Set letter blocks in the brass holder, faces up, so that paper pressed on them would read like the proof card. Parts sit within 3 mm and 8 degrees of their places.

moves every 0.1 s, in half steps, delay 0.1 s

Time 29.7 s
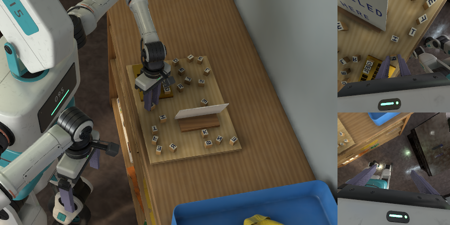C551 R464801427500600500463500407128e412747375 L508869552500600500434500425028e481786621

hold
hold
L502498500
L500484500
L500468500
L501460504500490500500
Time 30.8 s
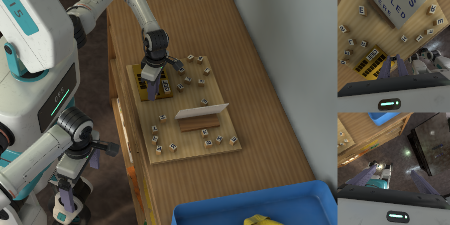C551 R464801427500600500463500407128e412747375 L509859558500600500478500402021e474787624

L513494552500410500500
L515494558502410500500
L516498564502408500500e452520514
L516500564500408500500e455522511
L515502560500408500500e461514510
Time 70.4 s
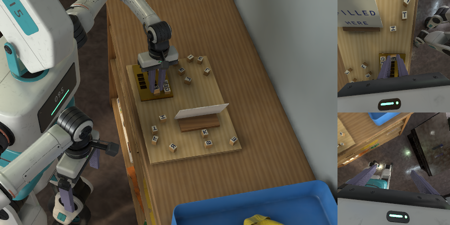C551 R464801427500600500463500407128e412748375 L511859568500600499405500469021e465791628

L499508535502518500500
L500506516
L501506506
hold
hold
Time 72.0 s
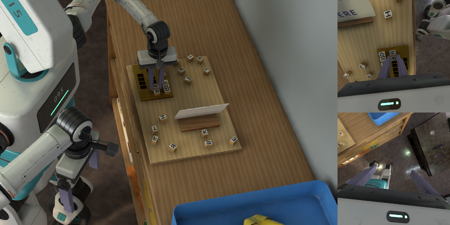C551 R464801427500600500463500407128e412748375 L511868573500600500403500477021e462792628

hold
L500500500500500500510
L500500500500500500505
hold
hold
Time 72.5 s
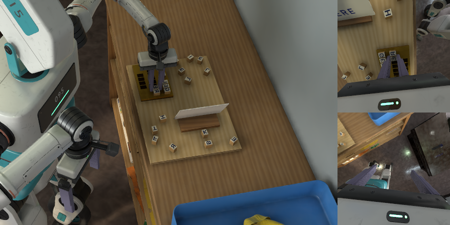C551 R464801427500600500463500407128e412748375 L511868573500600500403500477031e462792628

hold
hold
L500500500500500500503
hold
L500498500
L500484500
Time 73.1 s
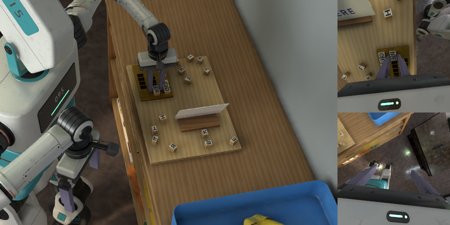C551 R464801427500600500463500407128e412747375 L511868573500600500403500477029e462792628

L501472498
L500474485500494500500
L500482467500486500500
L503486437500472500500
L504486408500458500500
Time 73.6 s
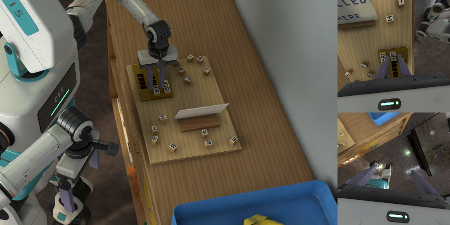C551 R464801427500600500463500407128e412747375 L511862567500600500405500469029e469789626

L504488386500444500500e615450442
L505494373498434500500e625440421
L504500369498430500500
L503506371498430500500
L503510388498438500500
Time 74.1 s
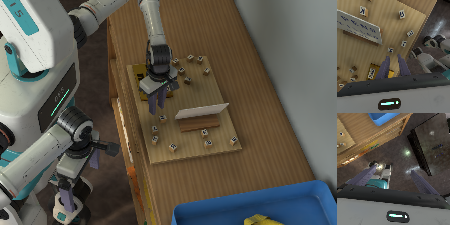C551 R464801427500600500463500407128e412747375 L512860538500600501432501427029e496777609

L502512409498450500500
L502510435498466499500
L503508462498480499500e518494467
L502506483498490500500
L501506496
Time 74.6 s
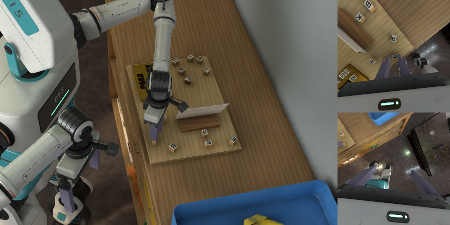C551 R464801427500600500463500407128e412747375 L512863516500600501467501405029e511773587

hold
hold
hold
L500508500
L500516500
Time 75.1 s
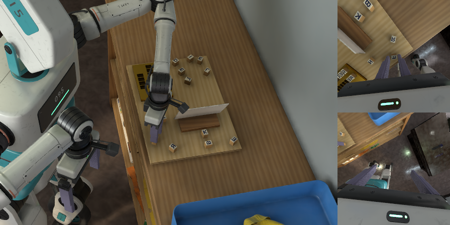C551 R464801427500600500464500407128e412747375 L513864516500600500468500405029e511774587

L500522500
L500522500500500500483
L500516500
L500506500500500498471
L500502500
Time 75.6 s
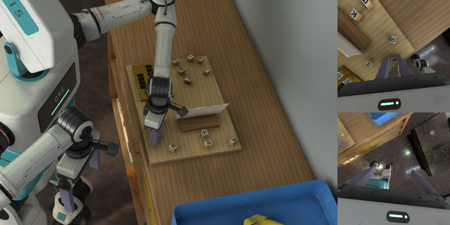C551 R464801427500600500463500407128e412747375 L513869516500600500468500405021e512776586

L500498500
L500486500
L500470502
L498458509500490500500
L497456521500476502500
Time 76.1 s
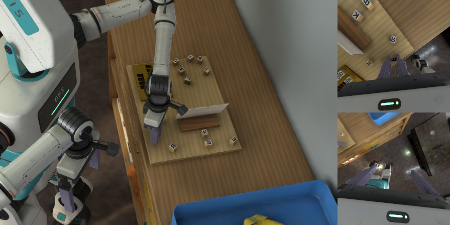C551 R464801427500600500463500407128e412747375 L513864516500600500469500405021e510774588

L498468540500456502500
L498484558500436500500e462498561
L497490579500422500500e446504573
L497490594502414501500
L495494602502410501500
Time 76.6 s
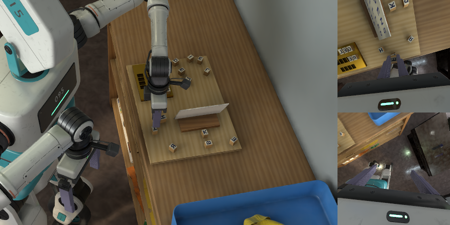C551 R464801427500600500463500407128e412748375 L512858532500600499524499403021e497775607

L494498607502410500500
L496500606502410500500
L497502604502410501500
L496508600502410501500
L496510592502412500500
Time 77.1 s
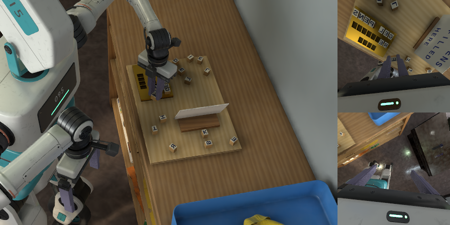C551 R464801427500600500463500407128e412748375 L511857560500600499590500456021e469789626

L497510577502418500500e428538518
L499508560502428501500e449530511
L500506539502448501500
L500504525502470500500
L501506512502486500500
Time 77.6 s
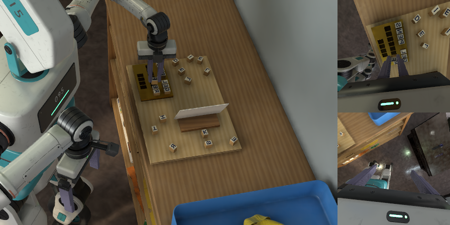C551 R464801427500600500463500407128e412748375 L510860577500600500598500519021e456796629

L500508502500496500500
hold
hold
hold
L499510502
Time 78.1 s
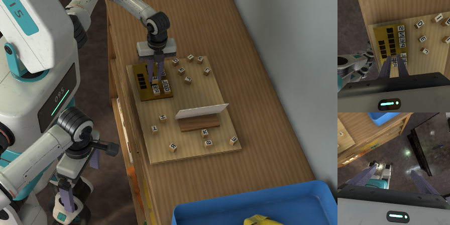C551 R464801427500600500463500407128e412748375 L510861578500600500597500523021e456796629

L499520502
L500520502
L502516500
L500514498
L500512500
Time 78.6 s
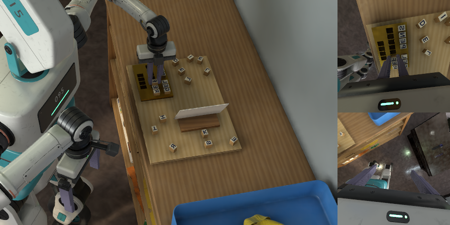C551 R464801427500600500463500407128e412748375 L510866578500600500597500523021e456795629

L500512500
L500510500
L500506500
hold
hold
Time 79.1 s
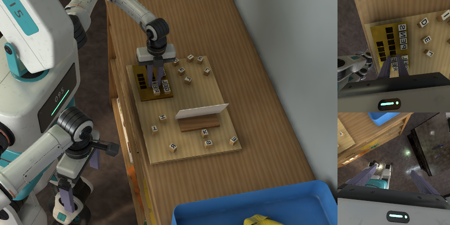C551 R464801427500600500463500407128e412748375 L510868578500600500597500523021e456795629

hold
L500500500500500500510
L500500500500500500505
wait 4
L500500500500500500503
hold
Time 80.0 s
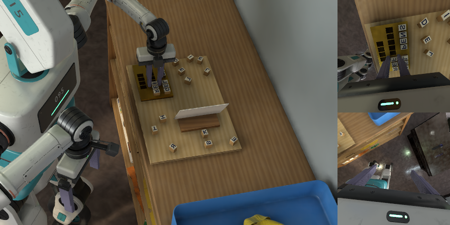C551 R464801427500600500463500407128e412748375 L510868578500600500597500523026e455795629

L500492500
L500476500
L503472505500498500500
L512480514500494500500e500508498
L528486528500488500500e505508497
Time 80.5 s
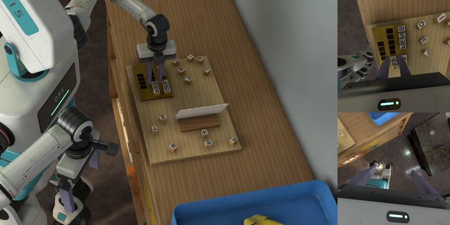C551 R464801427500600500464500407128e412747375 L511863579500600500597500525029e455796629

L545486548500482500500
L562488567500474500500
L574492580500468500500
L580496587502464500500
L580502587502460500500
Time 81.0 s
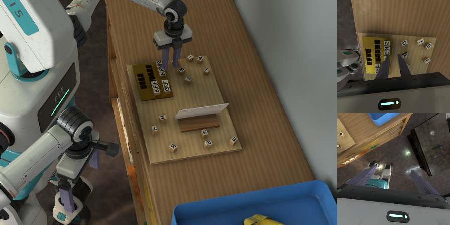C551 R464801427500600500463500407128e412747375 L528860598499600499587501549029e460793629

L573508579502464500500
L562512567501470498500
L545512548501478498500
L529508532501486498500
L515506517
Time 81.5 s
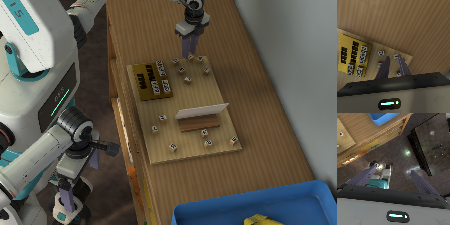C551 R464801427500600500463500407128e412747375 L543862613499600499573501569029e469789626

L506508507502498500500
L500508502
L500504500
hold
hold
L501508498
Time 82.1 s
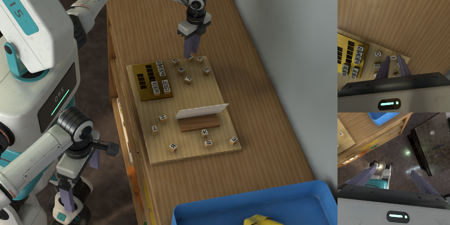C551 R464801427500600500463500407128e412747375 L544864615500600500571500570029e470788626

L501516496
L500520498
L500522500500500500483
L500516500
L500506500500500500471
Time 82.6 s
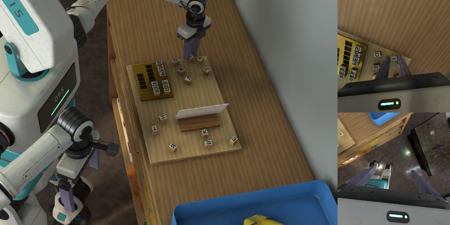C551 R464801427500600500463500407128e412747375 L544869614500600500571500570026e471788625

L500502500
L500500500
L500486500
L500470498
L492458492500504500500
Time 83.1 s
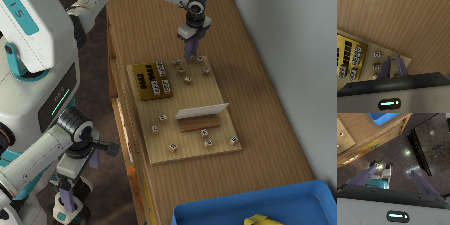C551 R464801427500600500463500407128e412747375 L544866614500600500571500570021e470788626

L481454482500508500500
L463464468500514500500e469520508
L445480452500522500500
L430490435499530502500
L419494425499536502500
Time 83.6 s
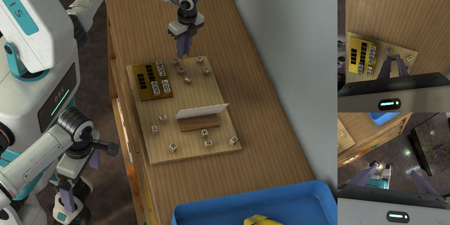C551 R464801427500600500463500407128e412747375 L532857603501600500582499557021e461793628

L415500422499538502500e456522507
L417506426499538502500e460520506
L431512437499534502500e472512503
L444514450499526502500e482506501
L462510464499518502500
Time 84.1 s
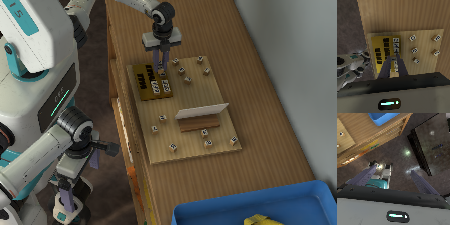C551 R464801427500600500464500407128e412747375 L512859585501600500596499528021e452797630

L476506479498510500500
L489508490
L497508497500502500500
hold
hold
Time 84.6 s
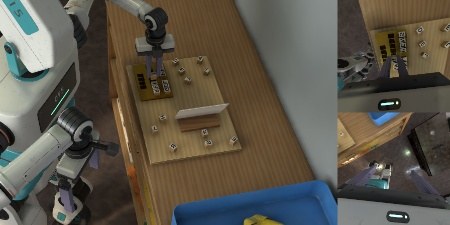C551 R464801427500600500463500407128e412747375 L509861582500600500597500523021e450797630

hold
L500510502
L500520502
L500520500
L500518500
L500514500
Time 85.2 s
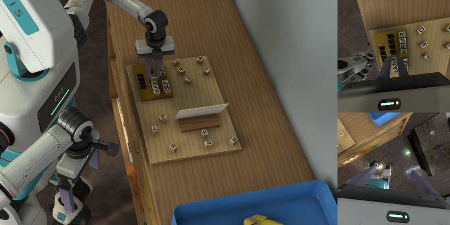C551 R464801427500600500463500407128e412747375 L509864582500600500597500523021e450797630

L500512500
L500512500
L500510500
L500506500
hold
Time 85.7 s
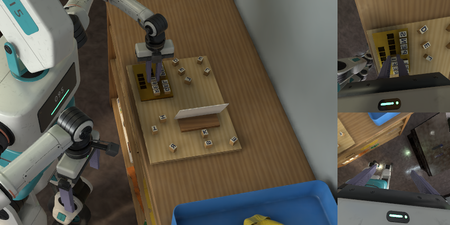C551 R464801427500600500463500407128e412747375 L509868582500600500597500523021e450796630

hold
L500500500500500500510
L500500500500500500505
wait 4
L500500500500500500503
hold
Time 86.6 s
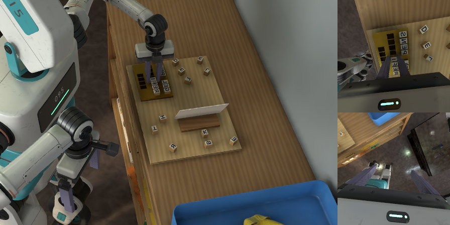C551 R464801427500600500463500407128e412747375 L509868582500600500597500523026e450796630

L500498500
L500484500
L502472500e500504500
L510476500500506500500e512506497
L525484502500512500500
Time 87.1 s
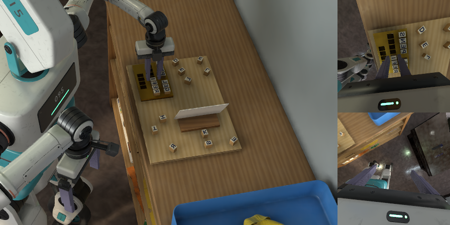C551 R464801427500600500463500407128e412747375 L510863582501600500598499521029e451797630

L549490504500524502500
L569490503500536500500
L588494505500548500500
L597500507500554500500
L586506507500550500500
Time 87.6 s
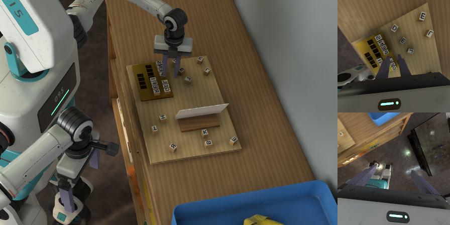C551 R464801427500600500464500407128e412747375 L530861584499600500599501484029e469789626

L569508505500542498500
L546506503500530498500
L527506501501518498500
L513506501
L502506501500502498500
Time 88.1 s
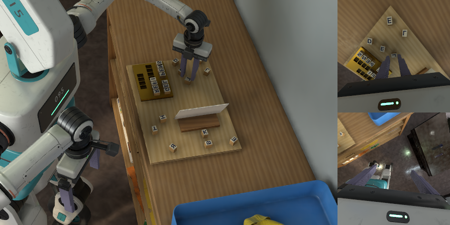C551 R464801427500600500464500407128e412747375 L541863584500600500592500460029e478785622

hold
L500502500
hold
hold
L500508500
L500516500
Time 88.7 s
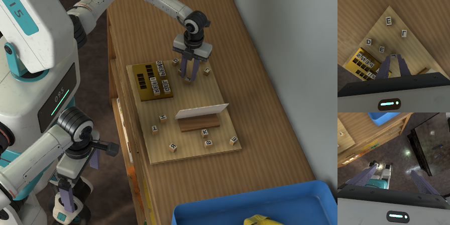C551 R464801427500600500463500407128e412747375 L541864584500600500592500460029e477786623

L500522500
L500522500500500500483
L500516500
L500508500500500500471
hold
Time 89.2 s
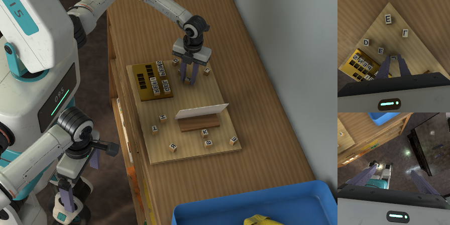C551 R464801427500600500463500407128e412747375 L541869584500600500592500460021e478786622

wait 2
L500498500
L500484500
L500468500500502500500
L496460501500510500500
L492458500500522500500
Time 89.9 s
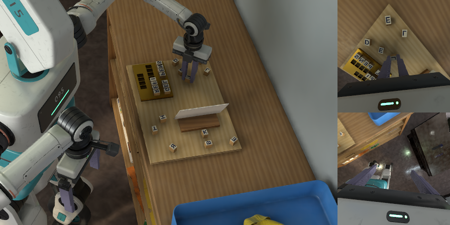C551 R464801427500600500463500407128e412747375 L541864584500600500591500458021e477786623

L486472501500544500500
L478488501500566502500
L468494504500580502500
L462494503500586500500
L451496504500590500500e456522515
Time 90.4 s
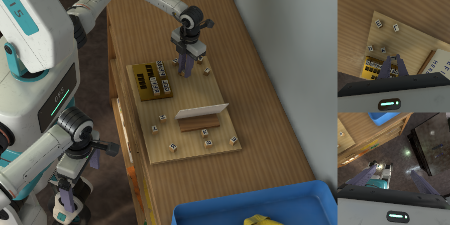C551 R464801427500600500463500407128e412747375 L535859585500600500555500416021e471788626

L445496503500592500500e450530515
L441498504500592500500e448530513
L439500505500590502500e449524511
L442504506500590502500e451522508
L450504504500592502500e452520508
